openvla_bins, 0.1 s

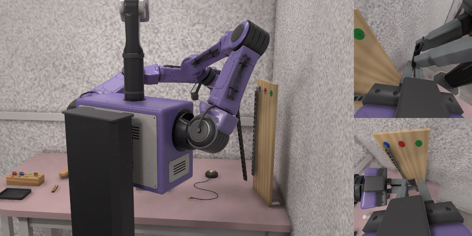R 216 -86 1473, 75 49 44, 40 20 -89, 29. L 230 -44 1504, 43 65 -63, -90 26 -35, 9. Base. Camera 698, 0 -98 -22

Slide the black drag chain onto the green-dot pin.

128 128 128 128 128 128 80 128 128 128 128 128 128 0 128 128 128
